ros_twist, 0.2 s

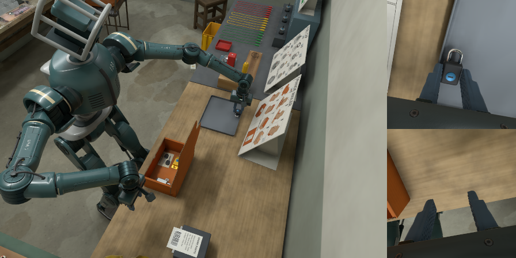R 442 -272 134, -1 1 -100, 15 -99 -1, 48. L 577 465 36, -1 2 -100, -98 -22 1, 27. Base. Camera 804 -584 1100, -27 58 -77, 88 47 5

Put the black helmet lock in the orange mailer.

right_twist: {linear: {x: 0.000, y: 0.000, z: 0.000}, angular: {x: 0.00, y: 0.00, z: 0.00}}
right_gripper: {position: 0.048}
left_twist: {linear: {x: -0.036, y: -0.070, z: 0.171}, angular: {x: -0.01, y: 0.00, z: 0.28}}
left_gripper: {position: 0.020}
cmd_vel: {linear: {x: 0.000, y: 0.000}, angular: {z: 0.00}}
